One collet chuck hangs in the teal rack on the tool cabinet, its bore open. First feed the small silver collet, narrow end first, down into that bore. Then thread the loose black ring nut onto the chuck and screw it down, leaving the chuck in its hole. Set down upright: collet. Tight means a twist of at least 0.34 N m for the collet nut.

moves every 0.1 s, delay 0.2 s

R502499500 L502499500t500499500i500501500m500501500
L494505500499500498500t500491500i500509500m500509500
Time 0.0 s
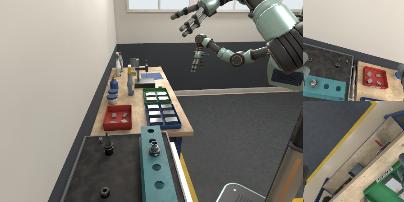C527 R594612614500600500436500424126t500425646i512574647m488574647e651581566 L523515431415553502486474596126t500575645i512426647m488426647e586526364

L483513500499500495500t500488500i500512500m500512500
L472520501498500493500t500489500i500511500m500511500
L465525502497499492500t500492500i500511500m500511500
L463526501497499492500t500493500i500511500m500511500
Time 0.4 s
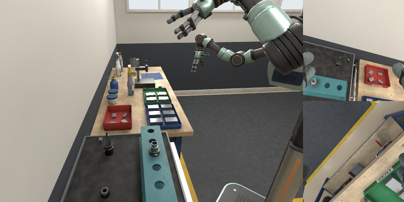C527 R594612614500600500436500424126t500425646i512574647m488574647e651580566 L516521432419559501484477596109t500564646i512438647m488438647e584525365

L464524501498499494500t500494500i500511500m500511500
L464523501498499495500t500494500i500511500m500511500
L462523500498498495500t500494500i500511500m500511500
L461523500498498496500t500493500i500511500m500511500
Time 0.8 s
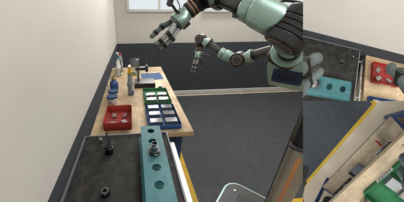C527 R594612614500600500436500424126t500425646i512574647m488574647e651581566 L499533432426567496480483596088t500556646i512451647m488451647e585512370

L461522502497499497500t500492500i500511500m500511500
L460522502497499498500t500491500i500512500m500512500
L460521503497500500500t500491500i500512500m500512500
L460520505497500501500t500491500i500512500m500512500
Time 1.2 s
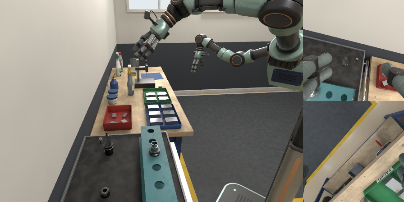C527 R594612614500600500436500424126t500425646i512574647m488574647e651581566 L480543433430571491476488596065t500547646i512464647m488464647e581498384

L460519507496501501500t500490500i500506500m500506500
L461518510496502502500t500488500i500506500m500506500
L461518512496502503500t500488500
L462519515496503503500t500498499i500503499m500503499
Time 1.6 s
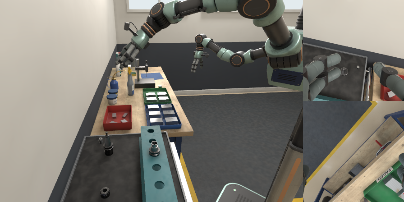C527 R594612614500600500436500424126t500425646i512574647m488574647e651581566 L462553435429570488477494597043t500535646i512474647m488474647e571495403

L463519518496504504500t500491497i500509498m500509498
L467518519497504504500t500495500i500501500m500501500
L475515518497504503500t500492498i500504499m500504499
L485509513t500486496i500509497m500509497
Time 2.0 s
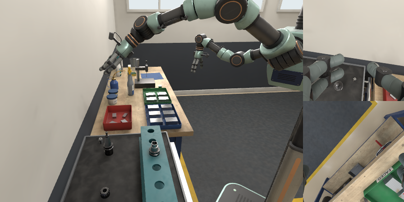C527 R593612614500600500436500424126t500425646i512574647m488574647e651581566 L445562443426566487482499598027t500525645i512481646m488481646e561502422

L496503506t500500501i500497501m500497501
Lt500504502
Li500493502m500493502
L503498499
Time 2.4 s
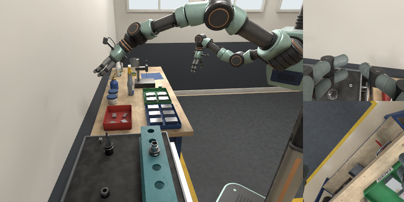C527 R593612614500600500436500424126t500425646i512574647m488574647e651581566 L440565446425565488484500599023t500521645i512480646m488480646e558506428

hold
hold
R501502500 L502501500
R502505500e499504501 L503504500e499508502
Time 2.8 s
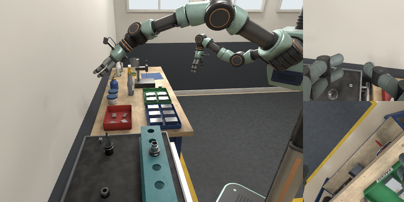C527 R594612614500600500436500424126t500425646i512574647m488574647e651581566 L440565446425565488484500599028t500523645i512478647m488478647e558506428

R502509499e499509501 L503508499e499513502
R502512500e499512501 L503511499e499516502
R502515500e499514501 L503515500e499519503
R502520500e499518501 L503519500e499522503
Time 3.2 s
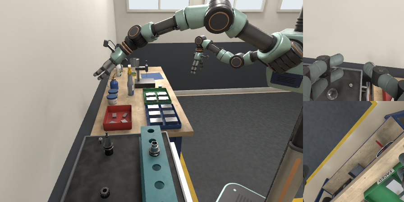C527 R594616614500600500436500424126t500425646i512574647m488574647e651585566 L440569446425565488484500599028t500523645i512478647m488478647e558510428

R502523500e499520501 L502522501e498524503
R502525500e500520500 L502524500e498524503
R502522500e500519500 L503522500e498523503
R502519500e499517501 L503518500e499522502
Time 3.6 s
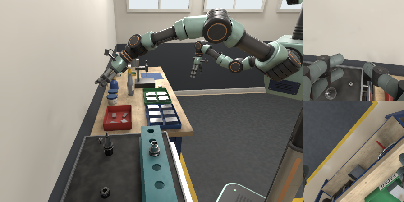C527 R594628614500600500436500424126t500425646i512574647m488574647e652595566 L440581446425565488484500599028t500523645i512478647m488478647e558520428

R502517500e499517501 L503516500e499521503
R502519499e499518501 L503518500e499522503
R502520500e499518501 L503520500e499523503
R501518500e499517501 L502518500e499522503
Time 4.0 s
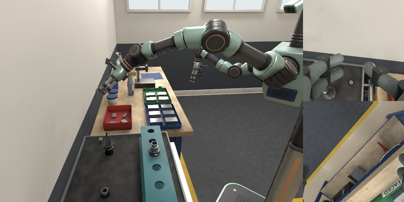C527 R594636614500600500436500424126t500425646i512574647m488574647e652604566 L440588446425565488484500599028t500523645i512478647m488478647e558529428

R501519500e499518501 L502519500e499523503
R502520499e499518501 L503519500e499522502
R502520499e499518501 L503519500e499522502
R502518500e499517501 L503517500e499522502
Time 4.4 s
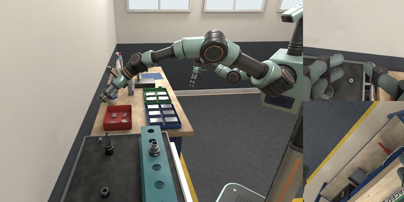C527 R594645614500600500436500424126t500425646i512574647m488574647e652613566 L440598446425565488484500599028t500523645i512478647m488478647e558538428

R502520500e499518501 L502519500e499523503
R502519500e499517501 L502518500e499522503
R502519500e499518501 L502518500e499522502
R502518500e499517501 L503517500e499522502
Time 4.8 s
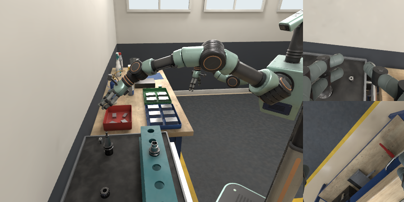C527 R594654614500600500436500424126t500425646i512574647m488574647e652621565 L440607446425565488484500599028t500523645i512478647m488478647e558547428

R502519500e499518501 L503518500e499522502
R501519500e499518501 L503518500e499522502
R501519500e499518501 L502519500e499523502
R501519500e499518501 L502519500e499523503
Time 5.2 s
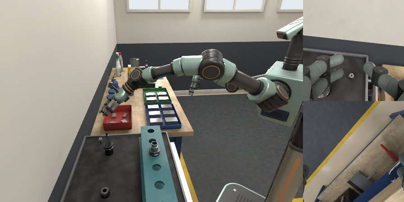C527 R594663614500600500436500424126t500425646i512574647m488574647e652630566 L441615446425565488484500599028t500523645i512478647m488478647e558556428

R502520499e499519501 L502519500e499523502
R502519499e499519501 L502518500e499522502
R502520500e499519501 L503519500e499523502
R501521500e499519501 L503520500e499523502
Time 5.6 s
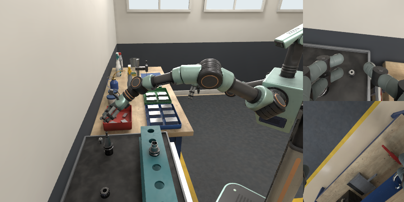C527 R594672614500600500436500424126t500425646i512574647m488574647e651640566 L440625446425565488484500599028t500523645i512478647m488478647e558565428

R501520500e499519501 L502520500e499523502
R502519500e499518501 L502519500e499523502
R502520500e500519501 L502520500e499523502
R502519500e499518501 L502518500e499522502
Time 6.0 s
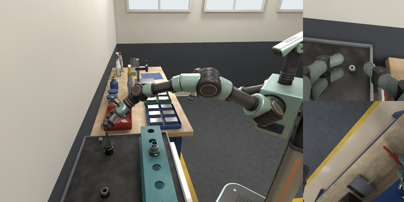C527 R594681614500600500436500424126t500425646i512574647m488574647e651649566 L440634446425565488484500599028t500523645i512478647m488478647e558574428

R502518500e499518501 L502517500e499522502
R501515500e499517501 L502514500e500521502
R501511500e498514501 L502510500e500518502
R501508499e499509501 L503507500e500513502
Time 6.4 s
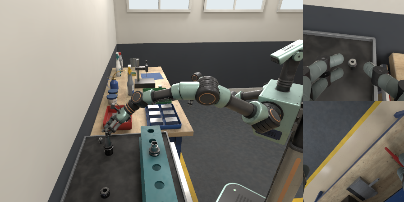C527 R594690614500600500436500424126t500425646i512574647m488574647e651658566 L440642446425565488484500599028t500523645i512478647m488478647e558583428

R502504499 L502503500
hold
R502501500
hold
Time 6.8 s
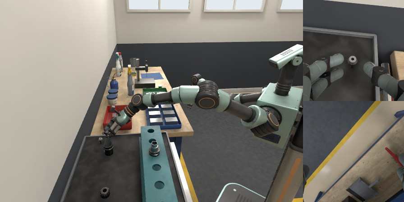C527 R594692614500600500436500424126t500425646i512574647m488574647e651661566 L440644446425565488484500599028t500523645i512478647m488478647e558586428

hold
hold
L496510499500501501500
L489520498
L487522498500501500500
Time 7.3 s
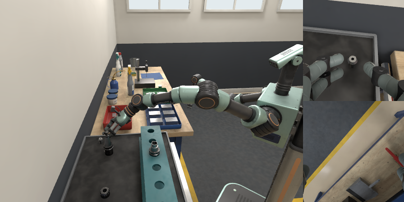C527 R594692614500600500436500424126t500425646i512574647m488574647e651661566 L440645446424564488485500599028t500523645i512478647m488478647e557588429

L489518498
L493513499
L496508499
L499504499
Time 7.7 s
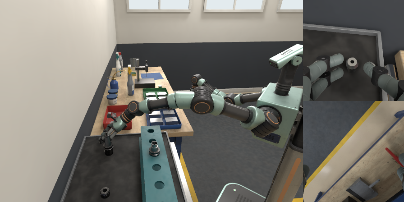C527 R594692614500600500436500424126t500425646i512574647m488574647e651661566 L434655445424564489486500599028t500523645i512478647m488478647e554597433

hold
L502498500
Lt500496500i500505500m500505500
hold
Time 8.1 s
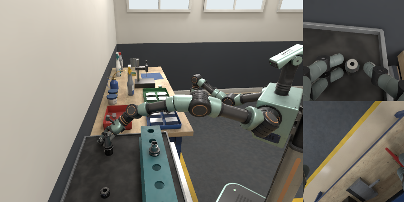C527 R594692614500600500436500424126t500425646i512574647m488574647e651661566 L433657445424564489486500599028t500523645i512478647m488478647e553599434

Lt500495500i500505500m500505500
Lt500495500i500506500m500506500
Lt500496500i500505500m500505500
Lt500496500i500506500m500506500
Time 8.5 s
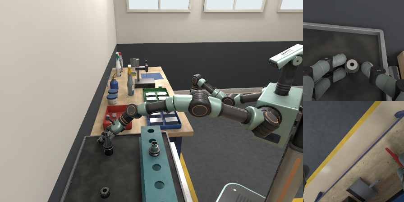C527 R594692614500600500436500424126t500425646i512574647m488574647e651661566 L433656445424564489486500599019t500519645i512483647m488482647e553599434

Lt500501500i500506500m500501500
Lt500497499i500503499m500503499
Lt500492497i500504497m500506497
Lt500489496i500505497m500507497
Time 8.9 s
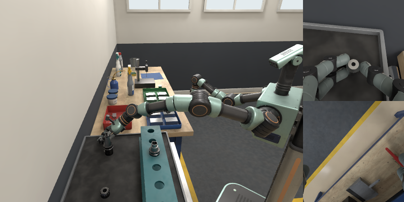C527 R594692614500600500436500424126t500425646i512574647m488574647e651661566 L433656445424564489486500599014t500518646i512487647m488486647e553599434

Lt500491497i500504498m500505498
Li500505498m500506498
Li500506498m500507498
hold
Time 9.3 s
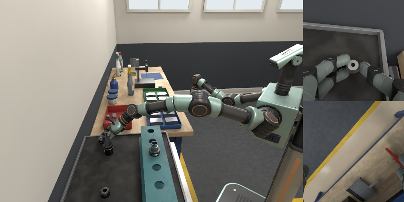C527 R594692614500600500436500424126t500425646i512574647m488574647e651661566 L433656445424564489486500599012t500516645i512487646m488486647e553599434

Lt500492497
hold
Lm500508497
Lt500491497
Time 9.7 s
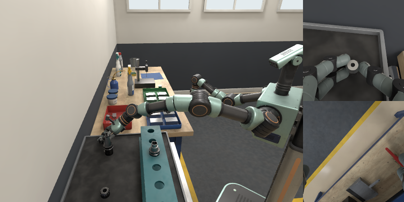C527 R594692614500600500436500424126t500425646i512574647m488574647e651661566 L433656445424564489486500599012t500516645i512487646m488486647e553599434

L504498499i500507498
hold
hold
Lt500491496
Lt500490496m500509496
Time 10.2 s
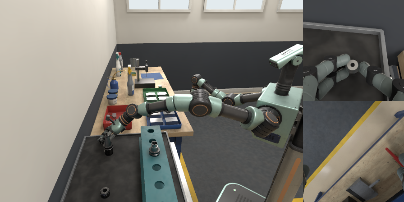C527 R594692614500600500436500424126t500425646i512574647m488574647e651661566 L433656445424564489486500599012t500516645i512487647m488486647e553598433

L505493500i500508497
L512480500
L521468500500499500500
L534463500500497500500
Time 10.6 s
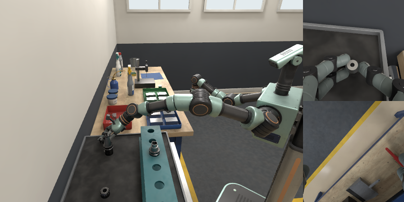C527 R593692614500600500436500424126t500425646i512574647m488574647e651661566 L435653445424564489486500599011t500515645i512487647m488486647e554594432

L543463500500497500500
L545465499500497500500
L545467499500497500500
L545466500500497500500
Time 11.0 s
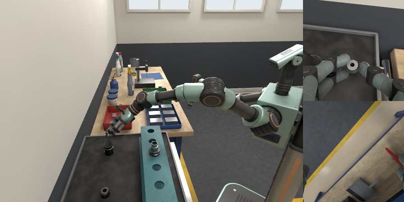C527 R594692614500600500436500424126t500425646i512574647m488574647e651661566 L453636445424564486481500598011t500515645i512487647m488486647e564577420

L544467498500496499500
L545468495500495499500
L544470490500493499500
L543473481500490499500
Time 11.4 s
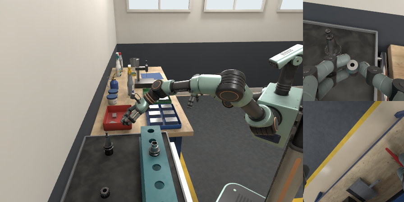C527 R594692614500600500436500424126t500425646i512574647m488574647e651660566 L470623444425564482477499597011t500515645i512487647m488486647e577567408

L540479472500487499500
L535486462500483499500
L529492457500481499500
L524496454500481499500
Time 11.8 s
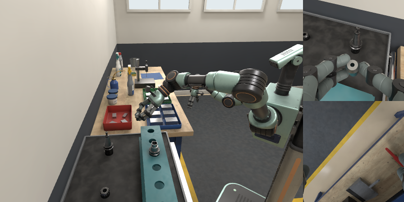C527 R594692614500600500436500424126t500425646i512574647m488574647e651660566 L486614432429564469459499591011t500515645i512487647m488486647e585565395

L521499453499480499500
L519500453499480499500
L519500454500481499500
L517500460500483499500
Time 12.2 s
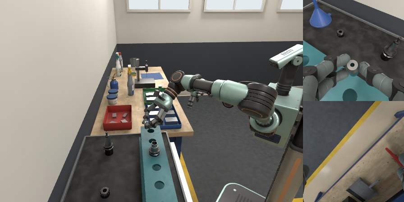C527 R594692614500600500436500424126t500425646i512574647m488574647e651660566 L496613409443564449433499574011t500515645i512487647m488486647e585575382

L513500470499487499500
L508500485
hold
hold
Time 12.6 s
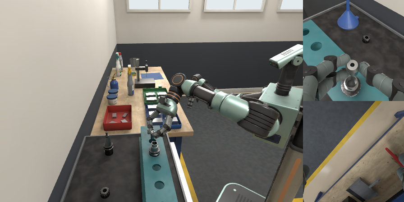C527 R594692614500600500436500424126t500425646i512574647m488574647e651660566 L500613398451564441423499564011t500515645i512487647m488486647e584584375

L502499500500499500500
hold
hold
L504504504499500498500
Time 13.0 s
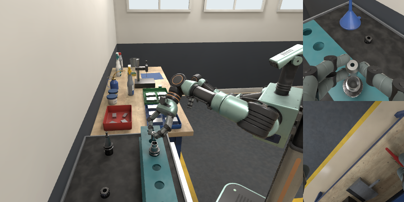C527 R594692614500600500436500424126t500425646i512574647m488574647e651660566 L500613398451564440422500563011t500515645i512487647m488486647e584584376

L506509508499500496500
L505510507
L503509503
L502508500
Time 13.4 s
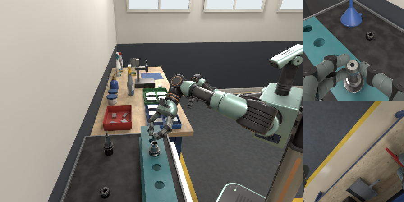C527 R594692614500600500436500424126t500425646i512574647m488574647e651660566 L502617401454565440422503563011t500515645i512487647m488486647e583582377

L502507499
L502506500
L502506500
L502503500
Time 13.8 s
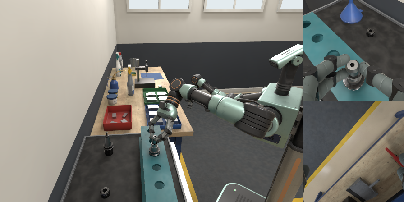C527 R594692614500600500436500424126t500425646i512574647m488574647e651660566 L502621401454565440422503563011t500515645i512487647m488486647e582586376

hold
hold
Lt500493498i500507498m500507498
Lt500498499i500502499m500502499
Lt500501500i500499500m500499500
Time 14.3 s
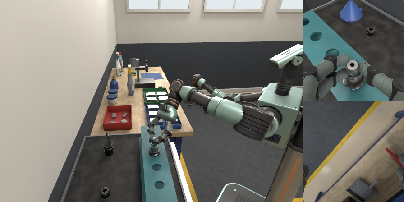C527 R594692614500600500436500424126t500425646i512574647m488574647e651660566 L502622401454565440422503563011t500515645i512487647m488486647e581587376

Lt500502500i500498500m500498500
Lt500503500i500497500m500497500
Lt500504500i500496500m500496500
Lt500504500i500494500m500495500
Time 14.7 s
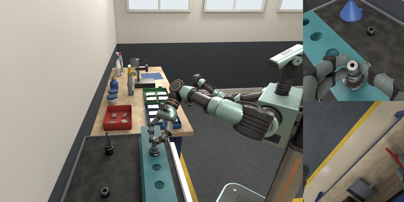C527 R594692614500600500436500424126t500425646i512574647m488574647e651660566 L502622401454565440422503563016t500518645i512485647m488484647e581587376

hold
hold
hold
L501497499500501500500t500504500i500496500m500496500
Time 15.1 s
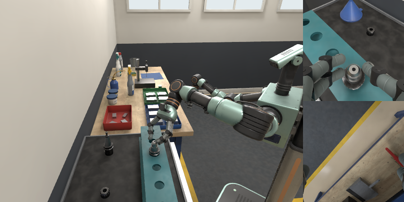C527 R594692614500600500436500424126t500425646i512574647m488574647e651660566 L502622401454565440422503563025t500522645i512479647m488479647e581587376

L495489494501502499500t500510500i500490500m500490500
L487482488502504498500m500491500
L477486481504507498500
L469496475505510497500
L465505471506511495500
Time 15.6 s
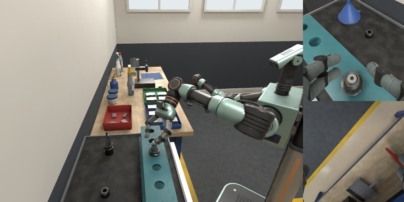C527 R594692614500600500436500424126t500425646i512574647m488574647e651660566 L497617397453567443425504567042t500531645i512471647m488471647e582587375

L465511472506511495500
L468518476505512495500
L471523477505512495500
L473528478505511495500
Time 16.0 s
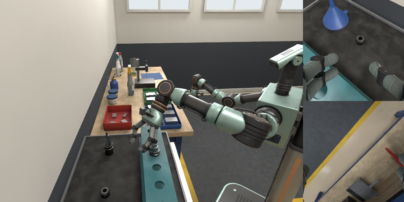C527 R594692614500600500436500424126t500425646i512574647m488574647e651660566 L479622385450577460439502580045t500532645i512469647m488469647e579594374

L475530480504511495500
L477532482504511495500
L479531483504510495500
L482525485503508496500
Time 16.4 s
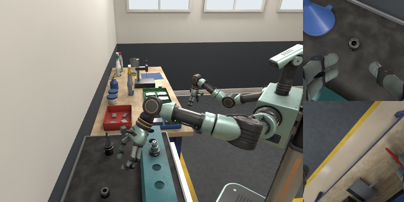C527 R594692614500600500436500424126t500425646i512574647m488574647e651660566 L468634377451583472452501588045t500532645i512469647m488469647e574596378

L487517489502507497500
L494508495
hold
hold
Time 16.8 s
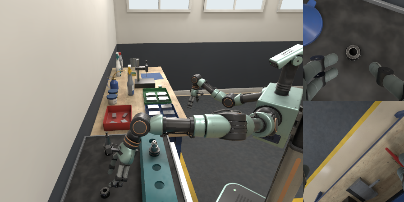C527 R594692614500600500436500424126t500425646i512574647m488574647e651661566 L460645371454587481463500593045t500532645i512469647m488469647e567596386

L503498500
L501501500
L497510498
L492519496
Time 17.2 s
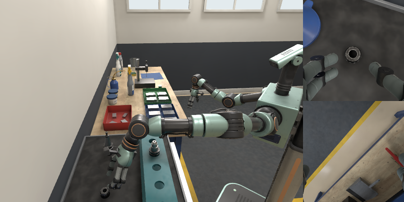C527 R594692614500600500436500424126t500425646i512574647m488574647e651661566 L460645371454587482463500593045t500532645i512469647m488469647e567596386

L491520496
L492517497
L495513497
L497510498
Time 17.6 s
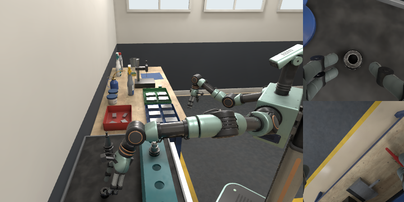C527 R594692614500600500436500424126t500425646i512574647m488574647e651660566 L456653370454587482463500593045t500532645i512469647m488469647e561600393

L499505499
hold
hold
Lt500496500i500505500m500505500
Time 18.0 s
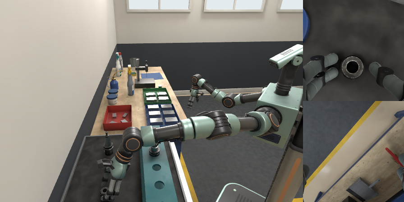C527 R594692614500600500436500424126t500425646i512574647m488574647e651661566 L454657369454587481463500593045t500532645i512469647m488469647e559603396

Lt500495500i500506500
Lt500495500i500506500m500505500
Lt500495500i500506500m500505500
Lt500495500i500506500m500505500
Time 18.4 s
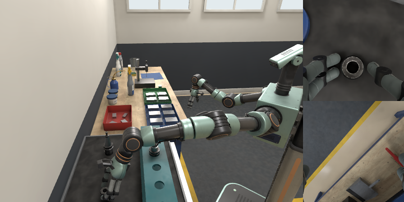C527 R594692614500600500436500424126t500425646i512574647m488574647e651661566 L454657369454587481463500593036t500527645i512475647m488473647e559603396

Lt500495500i500506500m500505500
Lt500495500i500506500m500506500
Lt500501500i500501499m500506500
Lt500499500i500503499m500501500
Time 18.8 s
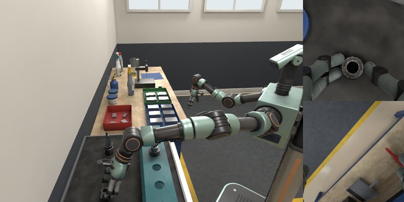C527 R594692614500600500436500424126t500425646i512574647m488574647e651660566 L454657369454587481463500593028t500523646i512479648m488476647e559603396

Lt500491497i500508497m500505498
Lt500483494i500513496m500510496
Lt500478491i500516494m500515495
Lt500480492
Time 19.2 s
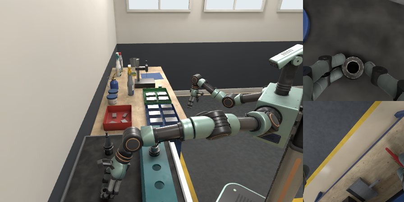C527 R594692614500600500436500424126t500425646i512574647m488574647e651660566 L454657369454587481463500593026t500522645i512481647m488478646e559603396

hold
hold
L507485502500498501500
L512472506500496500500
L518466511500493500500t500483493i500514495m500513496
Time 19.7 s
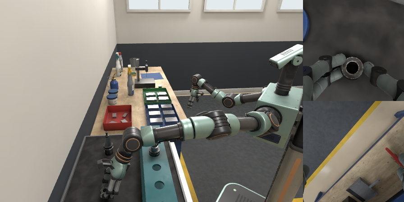C527 R594692614500600500436500424126t500425646i512574647m488574647e651661566 L454657369454587481462500593025t500521645i512481647m488478646e560601394

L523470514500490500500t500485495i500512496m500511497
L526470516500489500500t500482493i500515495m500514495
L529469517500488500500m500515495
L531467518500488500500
